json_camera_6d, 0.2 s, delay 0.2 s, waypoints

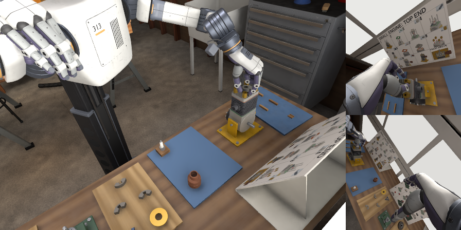R -220 -96 402, 11 74 66, 91 20 -37, 96, tips 15 -12 123, 21 106 124, 4 106 125, -13 107 122, -28 104 102. L 236 -82 724, 10 74 66, -87 -25 42, 9, tips 15 -30 124, 15 -64 125, 6 -43 72, -10 -40 64, -22 -40 58. Base. Camera 668, -10 -74 -67
{"right": {"position": [-0.220, -0.096, 0.402], "rotation": [0.408, -0.642, 0.649, 0.907, 0.203, -0.369], "gripper": 0.096, "thumb": [0.015, -0.012, 0.123], "index": [0.021, 0.106, 0.124], "middle": [0.004, 0.106, 0.125], "ring": [-0.013, 0.107, 0.122], "little": [-0.028, 0.104, 0.102]}, "left": {"position": [0.236, -0.082, 0.724], "rotation": [-0.476, 0.622, -0.621, -0.873, -0.252, 0.417], "gripper": 0.009, "thumb": [0.015, -0.030, 0.124], "index": [0.015, -0.064, 0.125], "middle": [0.006, -0.043, 0.072], "ring": [-0.010, -0.040, 0.064], "little": [-0.022, -0.040, 0.058]}, "base": [0.000, 0.000, 0.000]}

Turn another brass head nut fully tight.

{"right": {"position": [-0.220, -0.096, 0.402], "rotation": [0.408, -0.642, 0.649, 0.907, 0.203, -0.370], "gripper": 0.096, "thumb": [0.015, -0.012, 0.123], "index": [0.021, 0.106, 0.124], "middle": [0.004, 0.106, 0.125], "ring": [-0.013, 0.107, 0.122], "little": [-0.028, 0.104, 0.102]}, "left": {"position": [0.237, -0.077, 0.728], "rotation": [-0.438, 0.635, -0.636, -0.893, -0.224, 0.391], "gripper": 0.008, "thumb": [0.014, -0.030, 0.124], "index": [0.016, -0.062, 0.125], "middle": [0.006, -0.043, 0.074], "ring": [-0.010, -0.040, 0.066], "little": [-0.021, -0.039, 0.059]}, "base": [0.000, 0.000, 0.000]}
